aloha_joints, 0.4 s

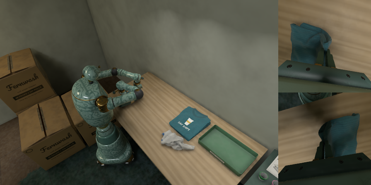R joints 97 18 -100 124 111 -90 130, 313 -10 168, -2 10 -100, -5 99 10, 5. L joints 86 3 -85 70 117 -118 -71, 509 0 157, -1 10 -99, 5 -99 -11, 7. Torso joints 345. Base. Camera -65 -1322 1428, 30 68 -67, 85 -51 -14
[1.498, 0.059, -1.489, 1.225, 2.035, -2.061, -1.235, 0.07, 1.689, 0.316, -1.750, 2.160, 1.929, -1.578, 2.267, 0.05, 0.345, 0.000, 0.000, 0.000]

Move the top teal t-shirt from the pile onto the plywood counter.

[1.462, -0.010, -1.493, 1.141, 1.972, -2.029, -1.273, 0.04, 1.640, 0.388, -1.776, 2.195, 1.850, -1.556, 2.232, 0.04, 0.346, 0.000, 0.000, 0.000]
